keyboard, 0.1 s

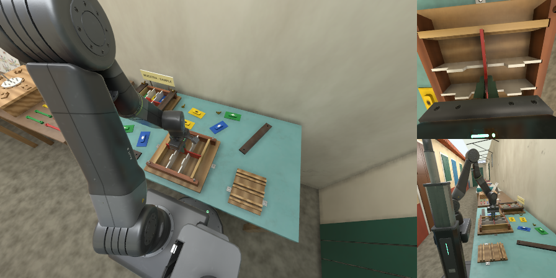R -133 636 362, 0 100 0, -36 0 -93, 5. Base. Head -68 56. Camera 710, 0 83 56, 100 0 0

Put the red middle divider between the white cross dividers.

> f2 x5
